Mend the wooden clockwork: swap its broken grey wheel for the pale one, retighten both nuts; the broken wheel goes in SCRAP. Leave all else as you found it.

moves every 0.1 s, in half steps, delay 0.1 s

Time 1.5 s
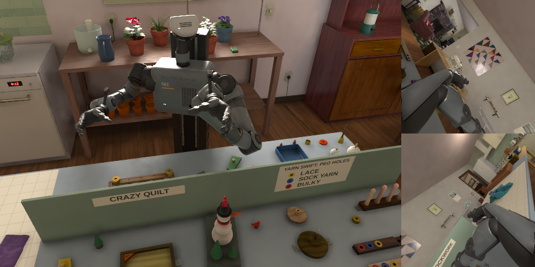C537 R393675501551495414414494449096t517487622i529606624m506607625r482607621e398711636 L507624436445488417417496556096t517513622i529394624m506393625r482393621e556705508

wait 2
Lr501511502
Lr504542495
Lr505563468
Lr504552450
Lr501524456
hold
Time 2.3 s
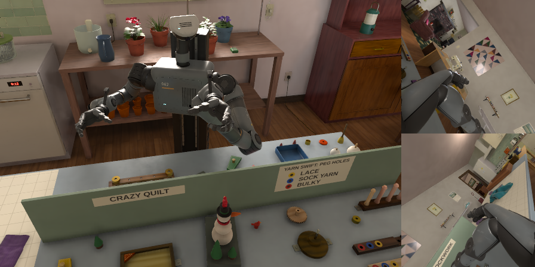C537 R393675501551495414414494449096t517487622i529606624m506607625r482607621e398711636 L507624436445488417417496556096t517513622i529394624m506393625r487456592e556705508

Lr500501493
Lr500499495
hold
Rr501490501
Rr504458495
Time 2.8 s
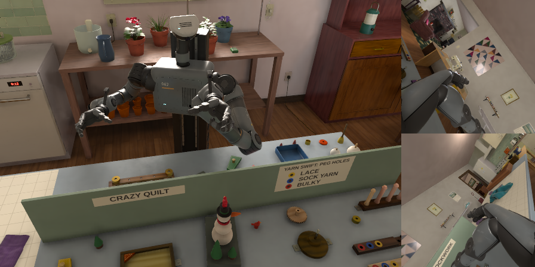C537 R393675501551495414414494449096t517487622i529606624m506607625r482607621e398711636 L507624436445488417417496556096t517513622i529394624m506393625r487460567e556705508

Rr505437468
Rr504449448
Rr501477454
hold
Rr500500492
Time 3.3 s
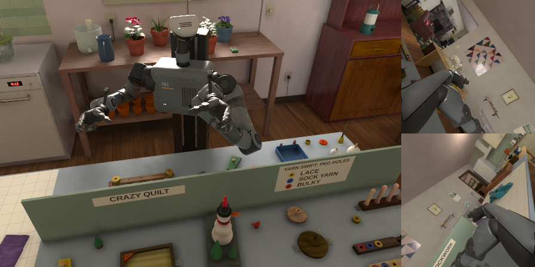C537 R393675501551495414414494449096t517487622i529606624m506607625r487540575e398711636 L507624436445488417417496556096t517513622i529394624m506393625r487460567e556705508

hold
R500498500 L500498500
R500490500e500490500 L500490500e500490500
R500480500e500478500 L500480500e500480500
R500470500e499466502 L500470500e501470502
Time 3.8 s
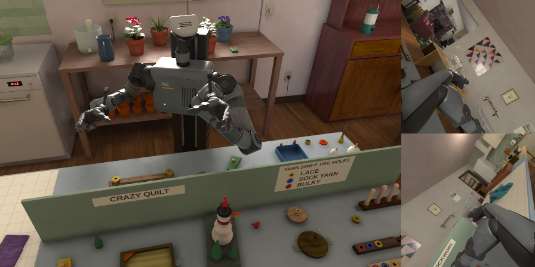C537 R393675501551495414414494449096t517487622i529606624m506607625r487540567e398711636 L507623436445488417417496556096t517513622i529394624m506393625r487460567e556704508

R500462500e500460500 L500462500e499462502
R500454500e501458498 L500454500e499456498
R500448500e502466494 L502448501e498452493
R500448500e504468493 L502450501e498454493
R500454500e502462499 L500456500e499458498
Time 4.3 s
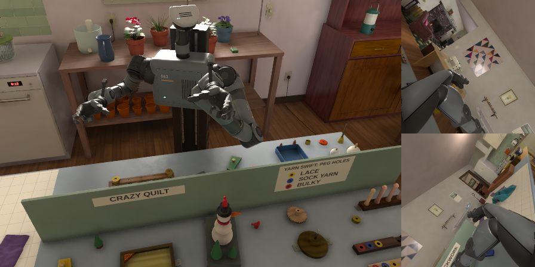C537 R393663501551495414414494449096t517487622i529606624m506607625r487540567e398701635 L507611436445488417417496556096t517513622i529394624m506393625r487460567e556693507

R502460501e499456502 L499458502e500458500
R502460501e499458502 L499458502e500458500
R500460500e500458500 L500460500e500460500
R500460500e500458500 L500460500e500460500
R500462500e499458502 L500462500e501460502
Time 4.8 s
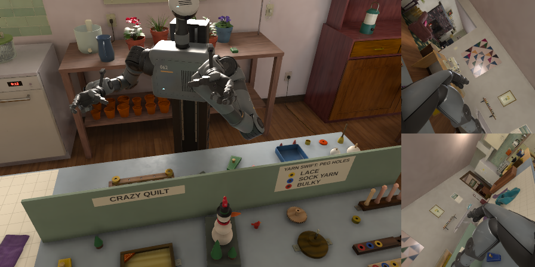C537 R393651501551495414414494449096t517487622i529606624m506607625r487540567e398690635 L507599436445488417417496556096t517513622i529394623m506393625r487460567e555681507

R500460500e500460500 L500460500e500460500
R500460500e500460500 L500460500e500460500
R500458500e500460500 L500458500e500460500
R500458500e500460500 L500458500e500460500
R500458500e501460498 L500458500e500458500
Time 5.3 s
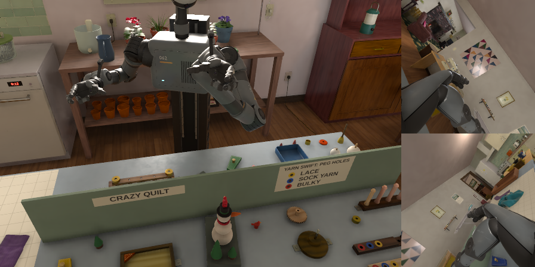C537 R393640501551495414414494449096t517487622i529606624m506607625r487540567e398679635 L507588436445488417417496556096t517513622i529394624m506393625r487460567e555670507

R500460500e500460500 L500460500e500460500
R500460500e500460500 L500460500e500462500
R500462500e499458502 L500462500e501462502
R500460500e500458500 L499460502e502460501
R500458500e500460500 L501458502e500460500
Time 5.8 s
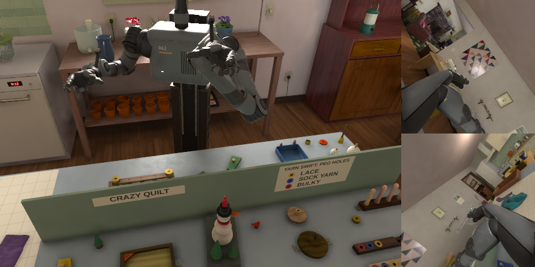C537 R393629501551495414414494449096t517487622i529606624m506607625r487540567e398668635 L507577436445488417417496556096t517513622i529394623m506393625r487460567e555659507

R500458500e500460500 L502458501e500460500
R500462500e501458502 L500462500e501462502
R500470500e500450508 L500470500e504464507
R500478500e497456510 L500478500e504474507
R501486502e498478506 L500488500e501486502
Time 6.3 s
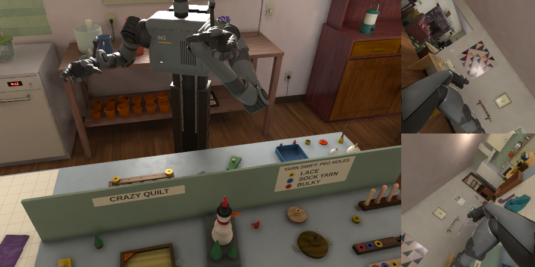C537 R393618501551495414414494449096t517487622i529606624m506607625r487540567e398656636 L507567436445488417417496556096t517513622i529394624m506393625r487460567e556648508

hold
hold
hold
hold
R500500500
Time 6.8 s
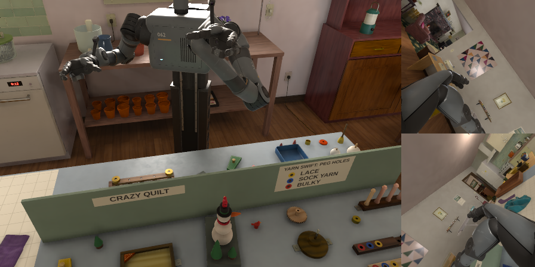C537 R393617501551495414414494449096t517487622i529606624m506607625r487540567e398653636 L507565436445488417417496556096t517513622i529394624m506393625r487460567e556646508

B504500500
B515500500
B530500500
B540500500
B541500500
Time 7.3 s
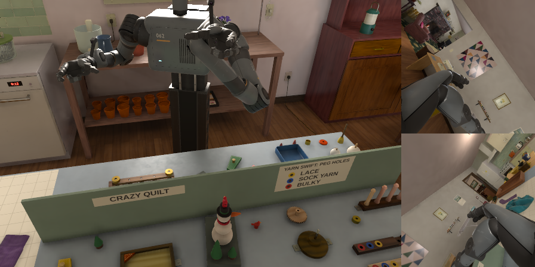C537 R391616494551494414414494449096t517487622i529606624m506607625r487540567e396653630 L505564429445487417417497556096t517513622i529394623m506393625r487460567e555646502

B532500500
B516500500
hold
hold
hold
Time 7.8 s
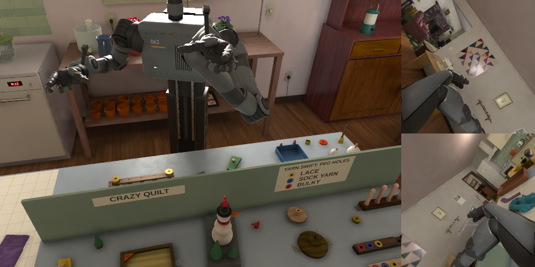C537 R389617481551495414414494449096t517487622i529606623m506607625r487540567e393653616 L503565415445488417417496556096t517513622i529394624m506393625r487460567e552646488

hold
hold
hold
hold
hold
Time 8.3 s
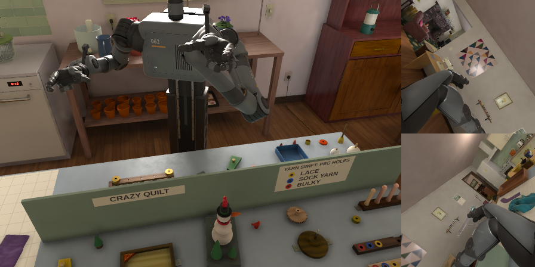C537 R389617481551495414414494449096t517487622i529606623m506607625r487540567e394653617 L503566415445488417417496556096t517513622i529394624m506393625r487460567e552646489

hold
R507514491507496506500t500502501i500499501m500498500 L491516495504502495500t500498501i500501501m500502500
R513532483513492512500t500507502i499493501m500493500 L481534493510502488500t500493502i499507501m500507500
R517544482520490518500t500511502i499489501m500488500 L472552496514504481500t500489502i499511501m500512500
R521550483523488521500t500510501i499486501m500488500 L463566500518506474500t500490501i499514501m500512500e514504510
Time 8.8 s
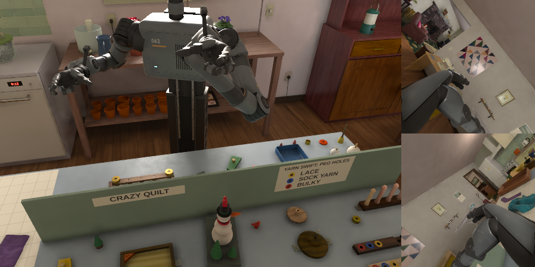C537 R391622479554504416417492445094t517491623i529601625m506602625r487540567e391651617 L500570416444495418418499557094t517509623i529399625m506398625r487460567e552647489

R524550482525488523500t500512500i499488500m500488500 L458576503519506470500t500488500i499512500m500512500e516502509
R527552478525486523500t500510500i499489500m500488500 L460578503521506470500t500490500i499511500m500512500e512502508
R528554475525484523500t500510500i499489500m500488500 L461580506521508470500t500490500i499511500m500512500e510504509
R530554473523484523500t500512500i499490500m500488500 L460580508521510470500t500488500i499510500m500512500e510504509
R534554474523482523500t500510500i500495500m500495500 L462580510521510470500t500490500i500505500m500505500e509504507
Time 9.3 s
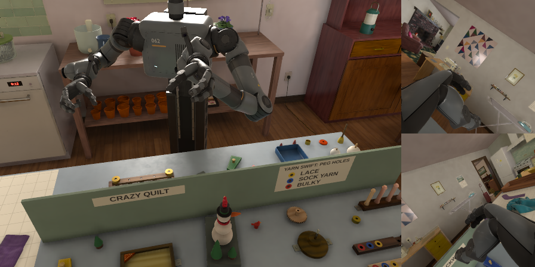C537 R398638474561534428427488433058t517508624i527582625m506583625r487540567e380647612 L489593417441526423423510563057t517492624i527418625m506417625r487460567e555648492

R538554475521480522500t500498500i500499500 L465578515519510470500t500502500i500501500e507504506
R537550477519480522500t500507499i500494499m500495499r500500499 L467578520519512470500t500493499i500506499m500505499r500500499e509504507
R537546477519480522500t500500499i500498500m500497500r500500501 L469578522518514472500t500500499i500502500m500503500r500501500e508504508
R537544477518478524500t500504500r500500501 L470578525518514472500t500496500r500500501e507502506
R539542478518478526500 L474578528519512470500r500500501e505502504
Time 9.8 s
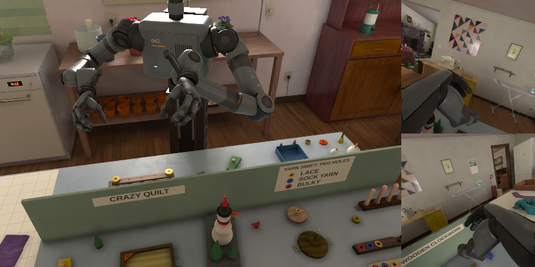C537 R409653468562559449444488418043t517516623i526575625m506576624r487540567e367645598 L480616422445554436434518573043t517484623i526425625m506424624r487460566e558649494

R537540479516480525500 L475576530518514472500e503502505
R534538482514480525500r500500499 L476574533518516472500e503502505
R531534484514478525500 L478572535518516472500e501502502
R529532485513478527500 L481570540518516472500e501502502
R523532484513480527500 L482570543518518472500e501502504
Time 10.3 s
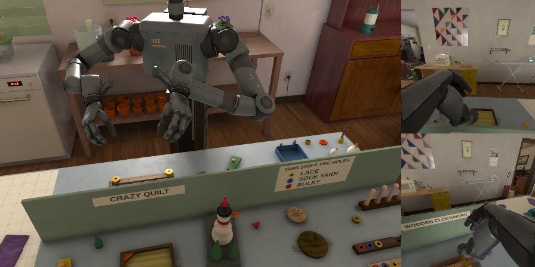C537 R418664464553579470464489407043t517517624i526576625m506576625r487540567e359642581 L474638432456577454450521584042t517483624i526424625m506424625r487460567e559650495

R521530485513482527500 L484570543518518472500e499502504
R516528488511482528500 L485566546518518474500e499504502
R512526487510482530500 L487564548518520474500e499504502
R508524488510484530500 L488562551518520474500e499504502
R502522486510484530500 L490560551517520476500e497504503
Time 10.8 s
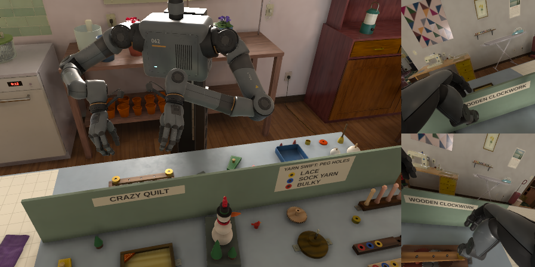C537 R421673460533594488483493402043t517517624i526576625m506576625r487540566e357640564 L470658445472593475470516594042t517483624i526424625m506424625r487460567e559651496

R496520486510486530500 L491560554517520476500e497504503
R492516485508488531500 L495558555515522475500
R489514487508488531500 L497554555515522475500
R491512489507490527500e505498466 L497550555517522478500
R493506494504494516500e505502481 L496540545514518481500
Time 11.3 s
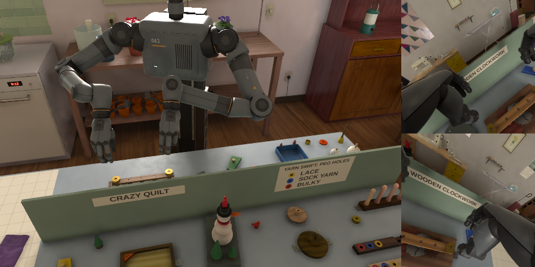C537 R418679457505600499497499400043t517517624i526576625m506576625r487540566e357638551 L469674461492599493492506600042t517483624i526424625m506424625r487460567e558652497

R497502497502496507500 L498528531510512486500
L500514516506506493500
R500500500 L500506506
hold
L500500500500500500500
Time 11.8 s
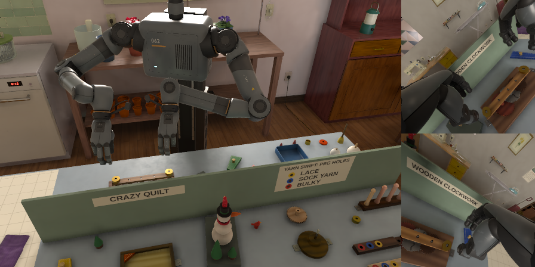C537 R417679456500600500500500400043t517517624i526576625m506576625r487540566e358638548 L469680467500600500500500600042t517483624i526424625m506424625r487460567e557653497

hold
hold
R502518501 L500512500
R502540501 L502526499
R501562502 L503542497
R503576503 L503556497e511502511
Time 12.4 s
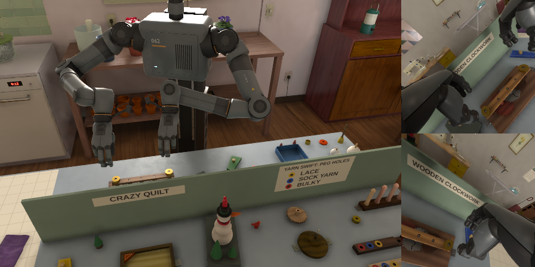C537 R418684456500600500500500400043t517517624i526576625m506576625r487540566e359639549 L469682467500600500501500600042t517483624i526424625m506424625r487460567e557653498

R503566503 L503564497e511504511
R502546501 L503560497e509506513
R500524500 L502546499
R500510500 L500530500
L500516500
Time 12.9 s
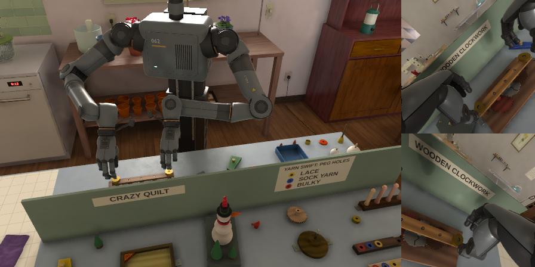C537 R418698457500600500500500400043t517517624i526576625m506576625r487540566e361644551 L470697466500600500501500600042t517483624i526424625m506424625r487460567e560655502

L500506500
hold
L500500500
hold
hold
R500500500500532500500e519526499 L500500500500532500500
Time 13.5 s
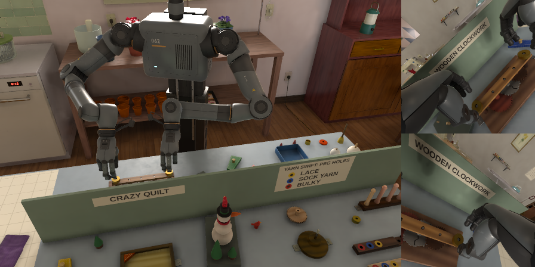C537 R418699457500600500500500400043t517517624i526576625m506576625r487540566e361644550 L470700466500600500501500600042t517483624i526424625m506424625r487460567e560655502

R499500502500564500500 L500500500500564500500
R504500501500576500500e534530468 L502500501500574500500
R504502499500574500500e520500443 L504502501500572500500
R502512501501560502500e513486439 L502512499499560502500
R498522499501546502500e512486449 L501524498499546502500
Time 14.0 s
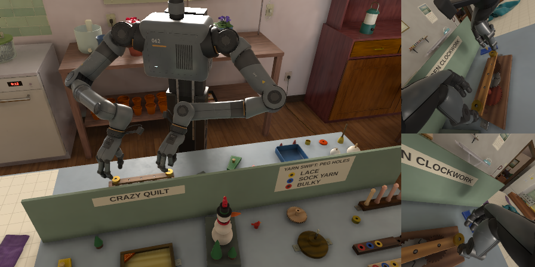C537 R419699457501600500446500416043t517517624i526576625m506576625r487540566e367649544 L470700466501600500554500584042t517483624i526424625m506424625r487460567e571644500

R500528500500538500500e512488458 L500530500500540500500
R499530502500536500500e513488460 L499530502502536501500
R501528502502532501500e514492464 L502526501502532501500
R502522499502526501500e515494469 L502522501500526500500
R502516499500516500500e510494480 L500518500500518500500
